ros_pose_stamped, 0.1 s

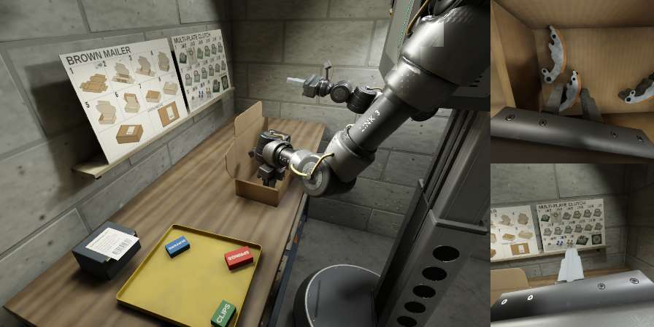R 432 -323 348, 98 -15 11, -16 -98 13, 0. L 431 -9 20, 12 -5 -99, -37 -93 0, 33. Base. Camera 245 743 604, 30 -80 -52, -94 -33 -3
right_pose: {position: {x: 0.4320, y: -0.3234, z: 0.3484}, orientation: {x: 0.667, y: -0.007, z: 0.738, w: 0.102}}
right_gripper: {position: 0.0000}
left_pose: {position: {x: 0.4312, y: -0.0090, z: 0.0198}, orientation: {x: 0.980, y: -0.189, z: 0.066, w: 0.012}}
left_gripper: {position: 0.0330}
base: {forward: 0.0000, left: 0.0000, turn_left: 0.000}

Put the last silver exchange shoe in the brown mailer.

right_pose: {position: {x: 0.4319, y: -0.3233, z: 0.3485}, orientation: {x: 0.667, y: -0.007, z: 0.738, w: 0.102}}
left_pose: {position: {x: 0.4305, y: -0.0094, z: 0.0262}, orientation: {x: 0.980, y: -0.183, z: 0.077, w: 0.019}}
left_gripper: {position: 0.0346}
